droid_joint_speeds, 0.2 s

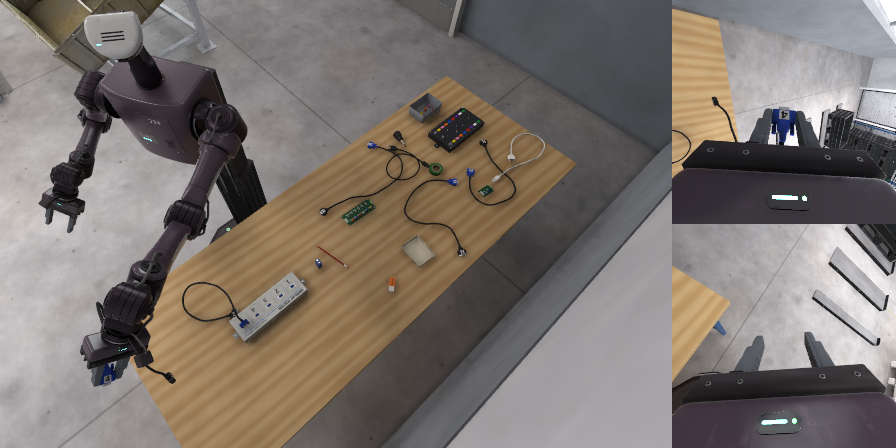R joints -17 39 -9 139 16 -89 4, 437 -304 355, 56 -32 -77, 4 -91 41, 58. L joints 76 0 25 57 -4 -95 -133, 773 297 637, 63 -25 -73, 60 -44 67, 33. Torso joints 939. Base. Camera 718 802 1505, -44 -17 -88, -33 94 -2

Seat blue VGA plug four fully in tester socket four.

[0.00, 0.00, 0.00, 0.00, 0.00, 0.00, 0.00, 0.47, 0.00, 0.00, 0.00, 0.00, 0.00, 0.00, 0.00, 1.00, 0.000, 0.000, 0.000, 0.00]
